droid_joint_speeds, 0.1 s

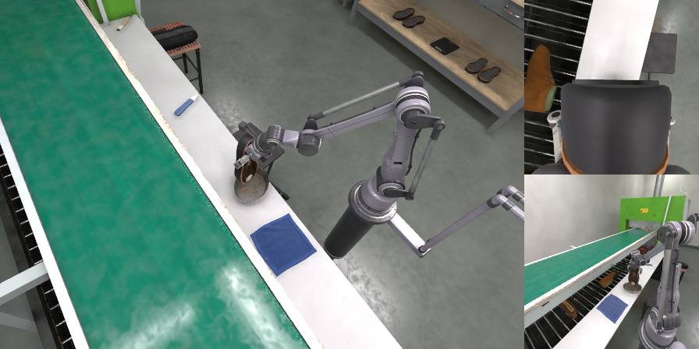R joints 46 14 135 -14 69 -146, 288 -371 174, 10 -42 -90, -98 -22 0, 83. Camera 689 157 1115, -36 -39 -84, -82 57 9

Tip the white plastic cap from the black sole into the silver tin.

[-0.15, -0.11, 0.20, -0.26, -0.16, 0.33, 0.30]
